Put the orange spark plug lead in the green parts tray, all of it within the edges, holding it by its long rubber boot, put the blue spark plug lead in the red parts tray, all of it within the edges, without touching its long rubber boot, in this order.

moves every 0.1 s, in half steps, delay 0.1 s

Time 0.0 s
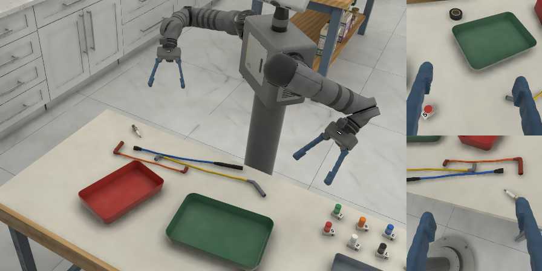C539 R478750642497567425400505508124e497725770 L601739506437565458444499583124e567659527

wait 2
L502500500500500498500
L506500499499502496500
L510500500499502494500
L514500502500504490500
L518500501500506486500e485518496
L523500502501508482500e481526495
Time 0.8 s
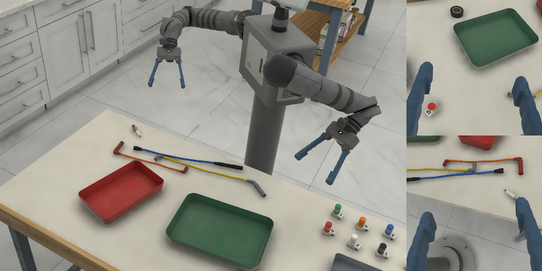C539 R478750642497567425400505508124e497725770 L603739506440568459445502584124e566660526

L527500502501508480500e479530493
L531498503500508476500e479532493
L535496502500510474500e477536494
L537494504501512469500e474540492
L543492505503514467500e472546492
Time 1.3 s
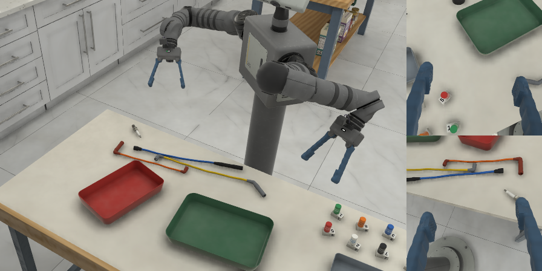C539 R478750642497567425400505508124e497725770 L610738507450578462452511587124e561667525

L545488505504516463500e472550492
L547484504506518461500e470556493
L548480506507518456500e470562493
L550476506507520454500e470566493
L550470508508522452500e470572493
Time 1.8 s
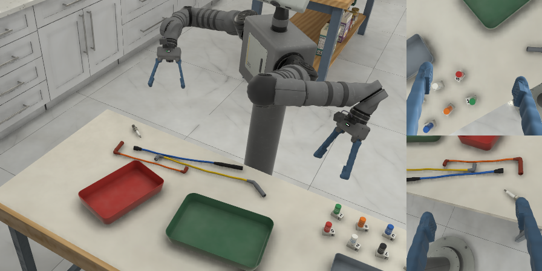C539 R478750642497567425400505508124e497725770 L620734508472592471469520593124e555678523

L548464508512522449500e472578492
L546458507514524447500e475584494
L542452507517524444500e477590496
L538446508519524442500e481594497
L532440507523524440500e484598499
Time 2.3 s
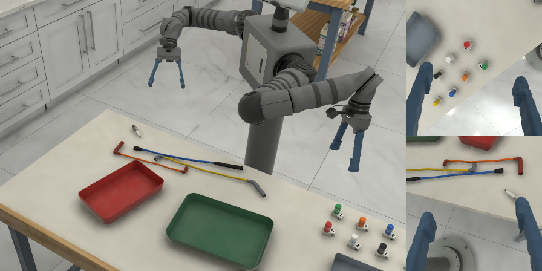C539 R478750642497567425400505508124e497725770 L629726509502598483490518598124e551695522

L523434506524524437500e490604500
L515430506528524437500e494608503
L505426505530524434500e501612504
L493424505533524432500e507614507
L480424503535522431500e514618510
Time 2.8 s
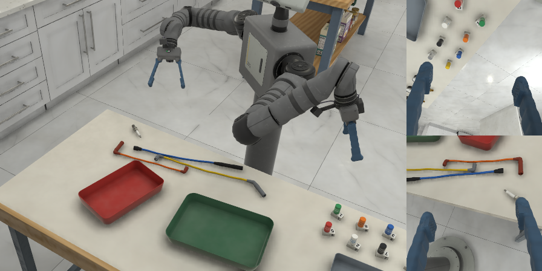C539 R478750642497567425400505508124e497725770 L631712511544590497511498599124e549717523

L468426503537520429500e522618513
L456430501541516428500e531618515
L441436501543514426500e539620518
L427442500542510424500e548618521
L413452500542508424500e556616523
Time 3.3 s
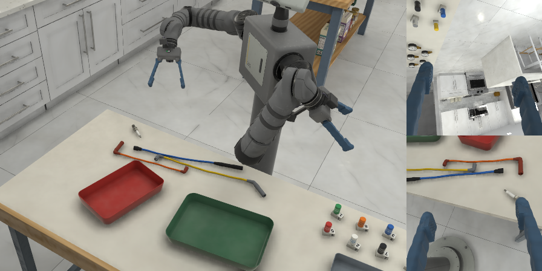C539 R478750642497567425400505508124e497725770 L622697511583555510513463592124e556741526

L401460500542506420500e567612526
L386468498539504417500e579606524
L372474499532506412500e594596519
L352480498523510403500e609580511
L336488500512516397500e619558499
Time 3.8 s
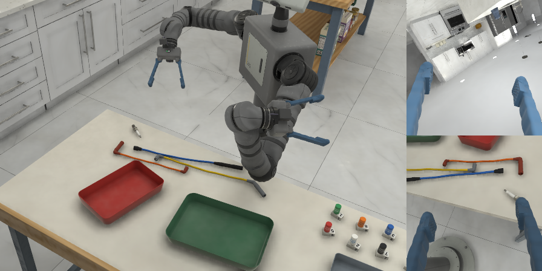C539 R478750642497567425400505508124e497725770 L598690511599495512487441580124e572762531

L327496506505520394500e622534488
L321506519501518392500e618510477
L309512549500500387500
L300514591491470384500
L300516626479438394500
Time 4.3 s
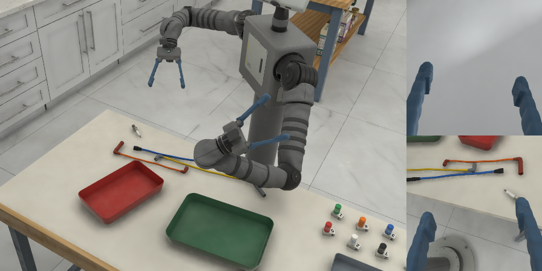C539 R478750642497567425400505508124e497725770 L561691517568427507452462579124e595765526

L300520650461416413500
L295536671441404437500
L287564697417402463500
L297594709401414488500
L323614705394434507500
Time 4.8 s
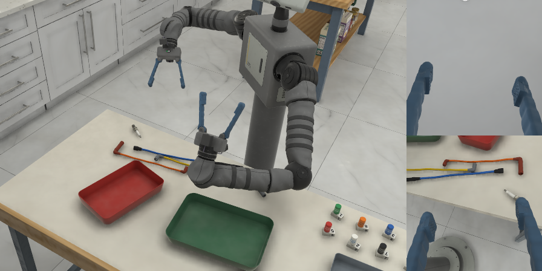C539 R478750642497567425400505508124e497725770 L521700553513424563408515537124e594757521

L354622688396456519500e411458490
L379622668399472527500
L396622647400482531500
L408622629400490535500
L417620611400498535500
